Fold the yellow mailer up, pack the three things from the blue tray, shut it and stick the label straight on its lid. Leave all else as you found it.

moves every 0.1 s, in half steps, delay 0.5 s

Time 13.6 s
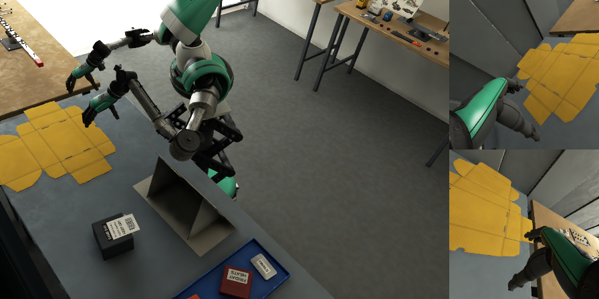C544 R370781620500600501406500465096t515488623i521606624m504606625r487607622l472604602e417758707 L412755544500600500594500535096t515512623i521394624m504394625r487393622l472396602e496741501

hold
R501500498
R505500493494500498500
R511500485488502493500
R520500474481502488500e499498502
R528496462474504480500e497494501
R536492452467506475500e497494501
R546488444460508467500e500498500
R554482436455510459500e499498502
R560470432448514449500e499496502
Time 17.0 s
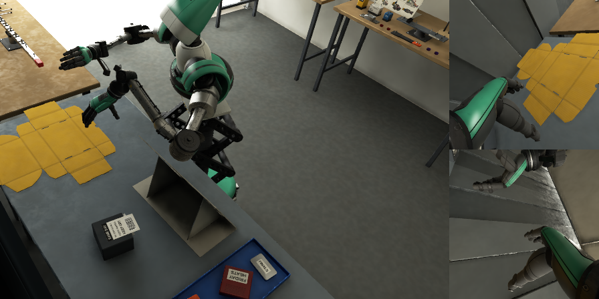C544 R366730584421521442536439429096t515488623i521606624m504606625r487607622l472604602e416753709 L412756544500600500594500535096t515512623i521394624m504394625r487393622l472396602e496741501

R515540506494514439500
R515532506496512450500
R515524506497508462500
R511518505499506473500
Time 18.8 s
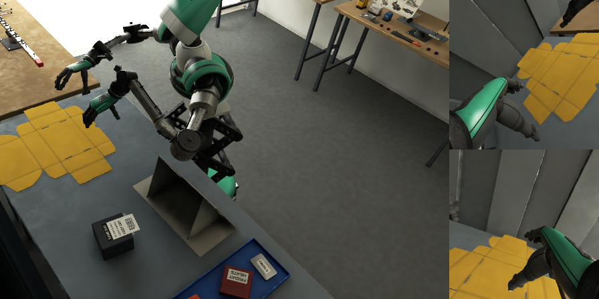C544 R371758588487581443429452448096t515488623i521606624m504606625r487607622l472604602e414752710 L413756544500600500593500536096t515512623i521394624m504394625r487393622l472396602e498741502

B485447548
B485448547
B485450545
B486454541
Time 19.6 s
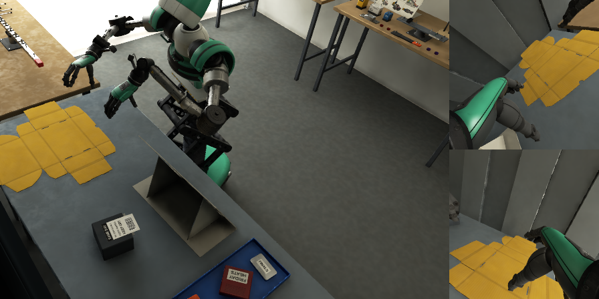C544 R378758597500581441442452434096t515488623i521606624m504606625r487607622l472604602e392752725 L428755564500600500583501556096t515512623i521394624m504394625r487393622l472396602e520741541

B498493507
hold
hold
hold
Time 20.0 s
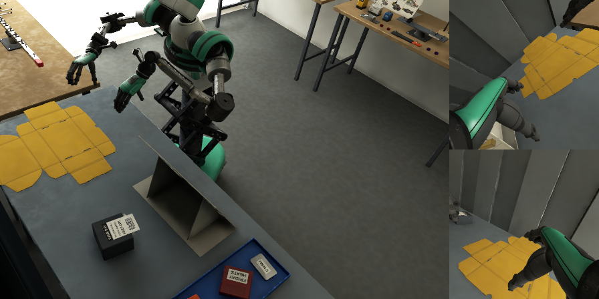C544 R380758602506580441450451428096t515488623i521606624m504606625r487607622l472604602e381752730 L434755574500600499576501565096t515512623i521394624m504394625r487393622l472396602e527741561

hold
hold
Lt517491502i501493497m500497500
Lt548461497i502480490m500484497r499493498l499498499
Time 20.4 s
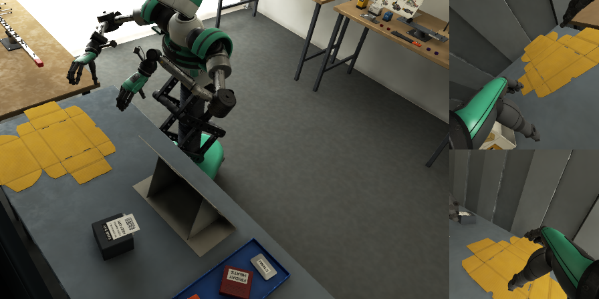C544 R380758603508581441452452427096t515488623i521606624m504606625r487607622l472604602e378752731 L435755576500600500575501567096t515512623i521394624m504394625r487393622l472396602e529741566

Lt559431479i504471482m500471491r498479491l496494496
Lt536413459i505470476m500463482r497474486l492488490
Lt497422456m500471481r496474481l491486488
Lt481452471m500486489r497484486l492487487
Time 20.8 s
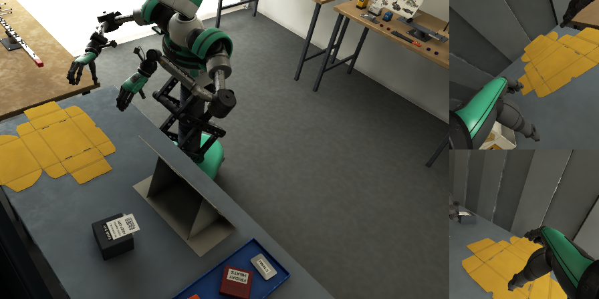C544 R380758603508581441452452427096t515488623i521606624m504606625r487607622l472604602e378752731 L435755576500600500575501567096t516512623i521394624m504394625r487393622l472396602e529741566

Lt482479489m500494493r498490490
Lt488493498
Lt494496499l499498497
Rt517509502i501507497m500503500r500501500
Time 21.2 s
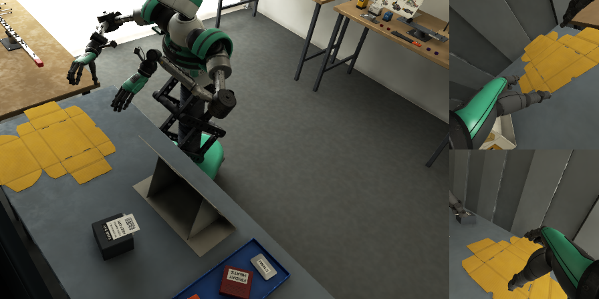C544 R380758603508581441452452427096t515488623i521606624m504606625r487607622l472604602e378752731 L435755576500600500575500567066t579446605i525366607m504363616r486374613l468390599e529741566

Rt548539497i502520490m500516497r499508497l499502499 Lr500499500
Rt559569479i504529482m500532489r498521491l496506496
Rt536587459i505530476m500532486r497525486l492512490 Lt501500500
Rt497578456m500528481r496526482l491514488 Lt501500500
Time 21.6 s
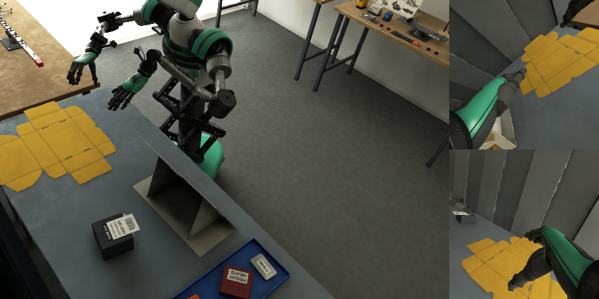C544 R380758603508581441452452427096t515488623i521606624m504606625r487607622l472604602e378752731 L435755576500600500575500567029t559398576i526360601m504348603r482356598l460379587e529741566

Rt481548471m501514488l492513487 Lr500500499
Rt482521488m501508492r498509491 Lt501500500i500497496
Rt489507498m500504496r499504495 Lt499500500r500500499
R497502501503500499500t494503499m500502498l499502498 L497502497
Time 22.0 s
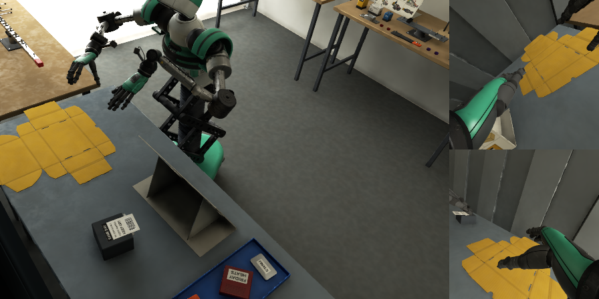C544 R380758603508581441452452427086t564523620i523624615m504624622r487617618l470607601e378752731 L435755576500600500575500567028t556396575i526360601m504347602r482354597l460379588e529741566

R476516505514504497500 L482520477503500497500t499500500r500500501
R452530510527510494500t498501499 L463538454507500494500t501500500
R439540510534512493500 L452550440508500491500t498499500
R437542510536512492500 L449552436507500490500t499499500
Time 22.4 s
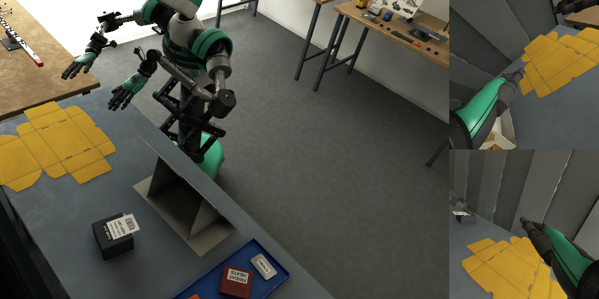C544 R380758603508581441452452427030t562600576i526640601m505651604r483642600l461621587e378752731 L435755576500600500575500567028t557397574i526360601m504347602r482355597l460379588e529741566

R437542510535512494500i500503496 L450552439506500492500r500499499
R439540510535512494500 L452548440507500494500
R438540512535512494500 L455548439507500494500t501500500
R439542510535512494500 L453550438506500492500r500499499
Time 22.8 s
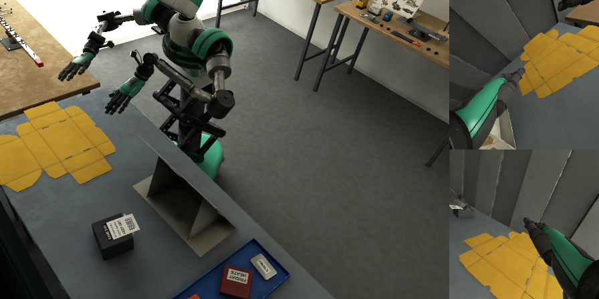C544 R376761604508585449448459425028t556604575i527640601m504653602r482645597l460623585e377751730 L431759571502600502575497566028t557397574i526360601m504347602r482354597l460379588e527742566

R437542510535512494500 L451552437506498492500
R437542510535512494500 L450550439505498493500t501500500
R437542510535512494500 L452550440505500493500t499500500e438496512
R437546510533512495500 L454552441505500493500e432492516
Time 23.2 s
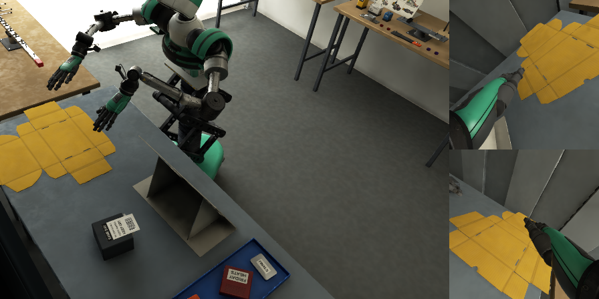C544 R363770607510595471440482422028t555604574i526640601m504653602r482645597l460623585e376748724 L421770559509599508574488566028t556396574i526360601m504347602r482354597l460379588e517746566

R433554499530510496500 L452556444t497499500e430494522
R431566488526508496500 L452558449501500498500t499500500e427496527
R438572471516506498500 L455560454t499500500e427494532
R447572462 L458560460t501500500e425490537
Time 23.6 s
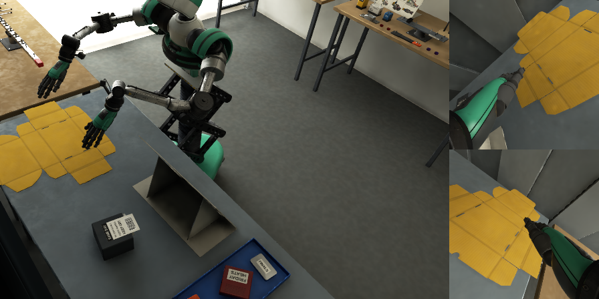C544 R348780610515599497432508427028t555604574i526640601m504653602r482645597l460623585e375745710 L410781546516598514573478565028t557397574i526360601m504347602r482353596l460379588e502747569

R467548470 L472540475
R488522488
R498502499 L499500497
hold
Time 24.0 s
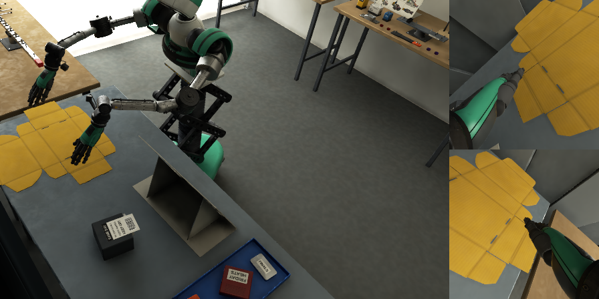C544 R336790611519597515429524434028t555604574i526640601m504653602r482645597l460623585e377743698 L402792536520596518572474564027t555396574i526360601m504347602r482353596l460379588e490746573

L500500500
hold
hold
hold
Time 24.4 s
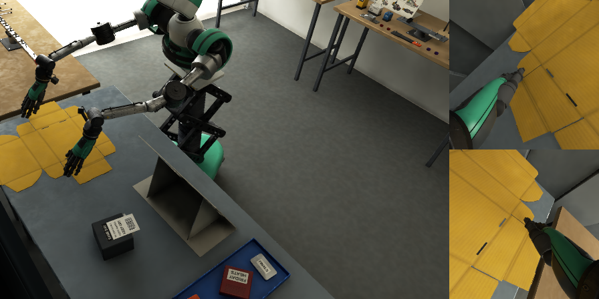C544 R329800606520596518428527436028t555604574i526640601m504653602r482645597l460623585e383743684 L396800531520596518572473564028t556396574i526360601m504347602r482353596l460379588e479744578

R501498498
hold
hold
hold
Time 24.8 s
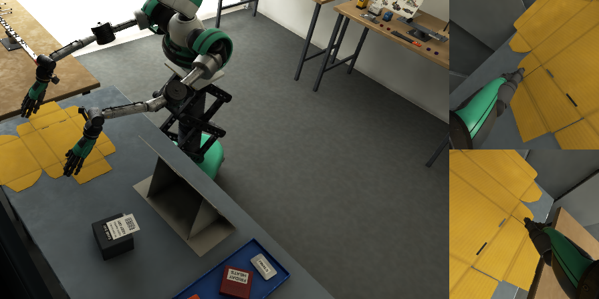C544 R329800606519597517428526436028t555604574i526640601m504653602r482645597l460623585e383743685 L396800531520597517572474564028t556396574i526360601m504347602r482353596l460379588e479744578

hold
hold
Le494514508
Le492522514
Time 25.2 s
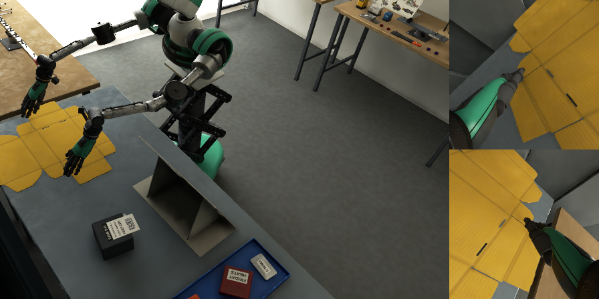C544 R329800606519597517428526436028t555604574i526640601m504653602r482645597l460623585e383743684 L396800531520597517572474564028t556396574i526360601m504347602r482353596l460379588e479744578

Le491522516
Le490516513
Le489516515
hold
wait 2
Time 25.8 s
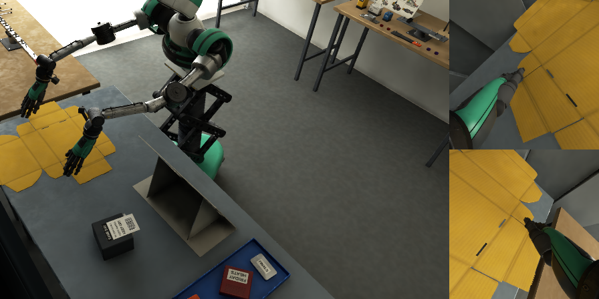C544 R329800606519597517428525436028t555604574i526640601m504653602r482645597l460623585e383743684 L396800531519597517572474564028t556396574i526360601m504347602r482353596l460379588e478746580

hold
Re504508495
R500498500e509516493
Re511522490
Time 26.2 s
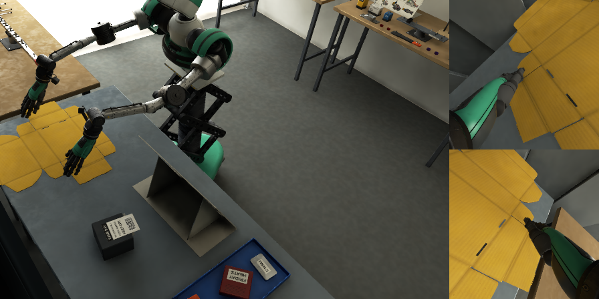C544 R329800606519597517428526436028t555604574i526640601m504653602r482645597l460623585e383743684 L396800531519597518572474564028t556396574i526360601m504347602r482353596l460379588e477749582

Re511522490
R499500502e513520490
R499498502e514518489 Le496506505
Re515516487
Re514514489
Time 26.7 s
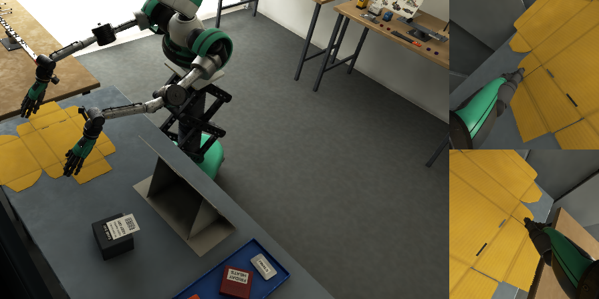C544 R329800606519597517428525436028t555604574i526640601m504653602r482645597l460623585e384744684 L396800531519597517572474564028t556396574i526360601m504347602r482353596l460379588e476749582

R500500500 L500498500
hold
hold
hold
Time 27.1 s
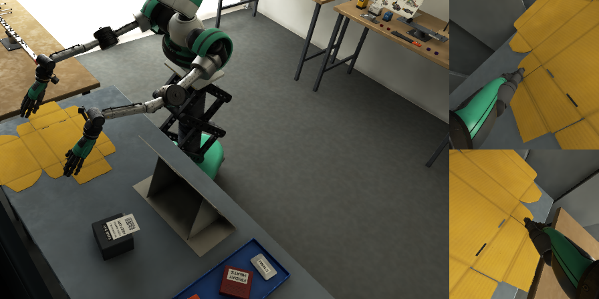C544 R329800606519597517428526436028t555604574i526640601m504653602r482645597l460623585e387749682 L396800530519597517572474564028t556396574i526360601m504347602r482353596l460379588e476749583

R500518504 L499518502
R499536506 L498538504
R500550509 L501550507
R506544507 L505544509
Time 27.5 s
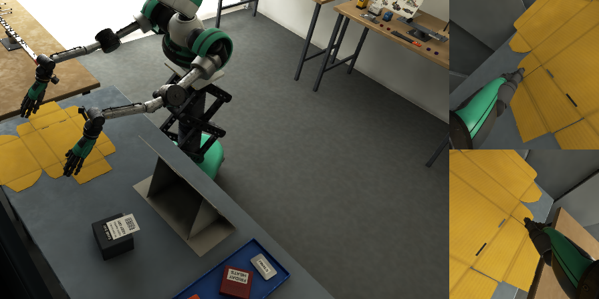C544 R329800606519597517428526436028t555604574i526641601m504653602r482645597l460623585e389750680 L396800531519597517572474564028t556396574i526360601m504347602r482353596l460379588e476750583

R522528520501502498500 L522528520501500498500
R539514536504502495500i501503496 L538512534502500496500i501497496m501501502
R546508544508500492500m500498503 L547508542505500493500i501498497m501501502
R547504547508500491500i501501498 L549504543508500492500i501498497
R548502545509500489500i501501498m500496505 L548500545509500489500m501504505
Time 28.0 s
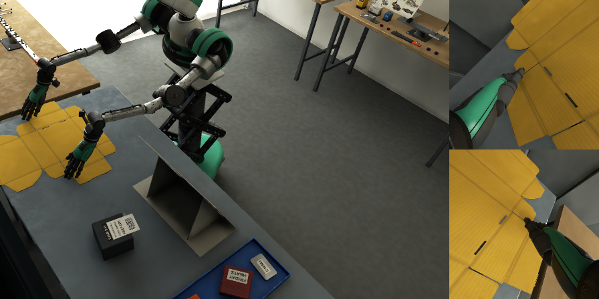C544 R329807607519597517428526435028t555604574i526641601m504654601r482645597l460623585e389754681 L396808532519597517572474564028t556396574i526360601m504347601r482353596l460379588e476752584

R548500545510500487500m500495507 L548500545509500489500i501499497m501505506
R548500545510500487500i501500498m500494507 L549500543509500489500i501499497m501505507
R548500545512500488500i501500497m500492509 L549500543511500490500i502499496m500506507
R548500545511500490500m500491510r500499502 L548500545512502488500m500506508e537514494
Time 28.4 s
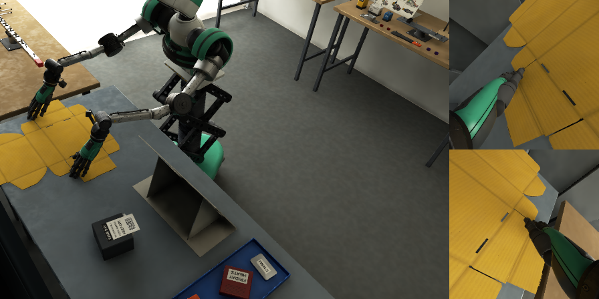C544 R335808612518597517427525436031t555604574i526643597m505658596r482645597l460623585e389762690 L401809537519597516572475565031t556396574i526357598m504343597r482353596l460379588e485762583

R550500546509500489500i500499498m500492509 L548500545i501501498
R550504546i499500501 L549502543508500491500i499500501m500507509
R550504546i499499502m500492509r501498501 L551504544i499499501m500508510
R550506546i499498503m500492509r501498502 L550506546i499500502m500508510
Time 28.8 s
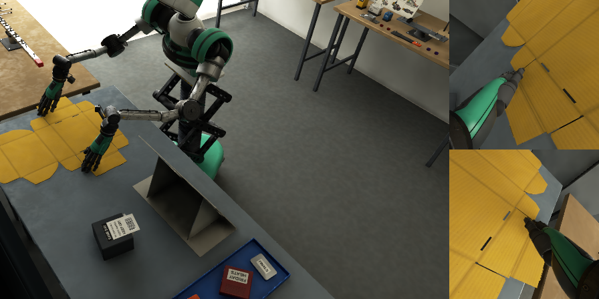C544 R345807621523595520429530437031t555604574i527643597m505658597r482646596l460623585e390770702 L412807546523595520571470564032t556396574i527357598m505342597r482353596l460379588e497770583

R550506546i500500501m500492509r501499500 L550508546m500508509
R548506545i500500501m500492509 L550508546m500509510
R550506546i500501499m499492510r500501499 L550508546
R551506544 L550506546m500510511
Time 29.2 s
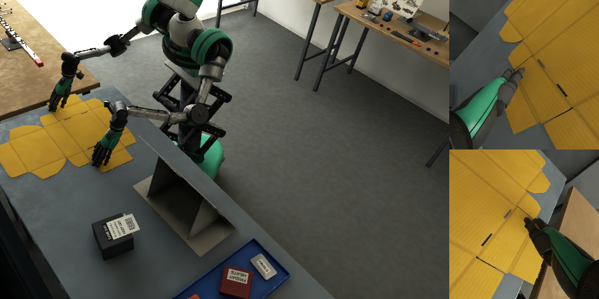C544 R354806629525594522429534438031t555604574i527643595m504656598r482645598l460623585e391773709 L420806554525594522570466563032t556396574i528356595m505342597r482353595l460379587e504773583

R547506542m500490512 L549506543m500511511
R531506529m500489512 L533508530m500512512l500500499
Lm500512512
R505508504m500488512
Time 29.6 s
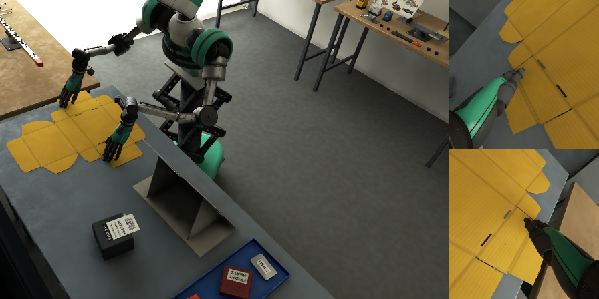C544 R363806637525594522429534438030t555604574i527643597m505656599r483644598l460623585e394777719 L430806562525594522570466563032t556396574i527356597m505343598r482353595l460379587e515776584

Rm500489510 Ll500500499
Rm500490510 Lm500512511l500497496
Lm500512512 B499500500
Rm501490510 Lm500512512l499496495 B498500500
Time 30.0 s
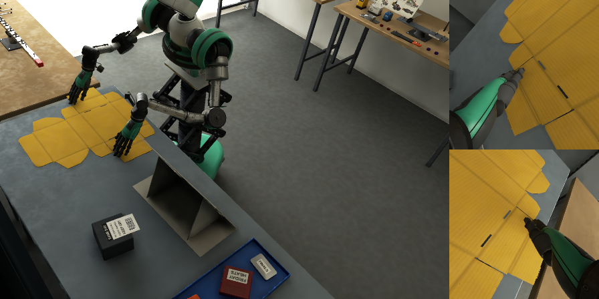C544 R372806645525594522430534438030t555604574i527643596m504655601r483645597l460623585e396779727 L438806570525594522570467563030t556396574i527356597m504345600r482353595l460379588e524778586

B496500501
B495500501
Rm501489511 B493500500
Lm500513513 B492500500
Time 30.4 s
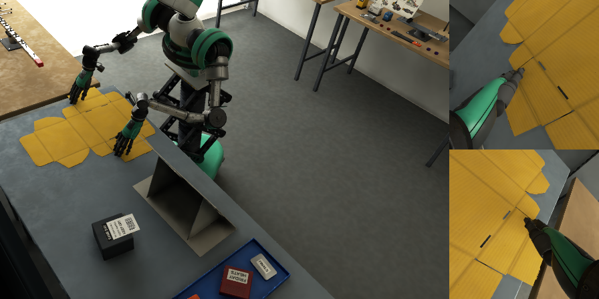C544 R371806644525594522430534438030t555604574i527643596m504654601r483645597l460623585e396779727 L438806569525594522570467563030t556396574i527356597m504346601r482353595l461381590e524778586

Rm500489512 Lm500513513 B491500500
B490500500
Rm500488512 Lm500513513 B489500500
Rm500489511 B489500500
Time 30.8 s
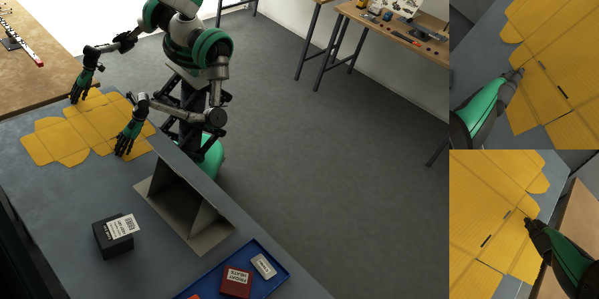C544 R372806645525594522430534438030t555604574i527643596m504654601r483645597l460623585e397779728 L439806570525594522570467563030t556396574i527356597m504346600r482353595l461380589e525778587

Lm500514514 B489500500
Rm500488511 B489500500
B490500501
B491500501
